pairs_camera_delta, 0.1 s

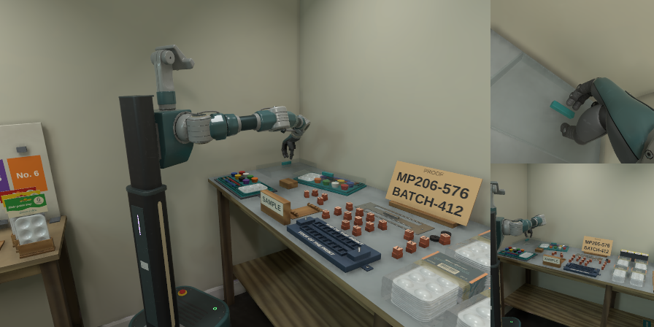R 245 -41 1713, 5 97 25, -43 -21 88, 32, tips 15 24 124, 24 70 125, 6 70 125, -10 40 66, -21 39 60. Base. Camera 488, -4 -97 -25

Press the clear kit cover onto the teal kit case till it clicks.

position x=+0 y=+0 z=+0 grip=-1 thumb thumb_x=+0 thumb_y=-1 thumb_z=+0 index index_x=+0 index_y=+0 index_z=+0 middle middle_x=+0 middle_y=+0 middle_z=+0 ring ring_x=+0 ring_y=+0 ring_z=+0 little little_x=+0 little_y=+0 little_z=+0 | base forward=+0 left=+0 turn_left=+0.0
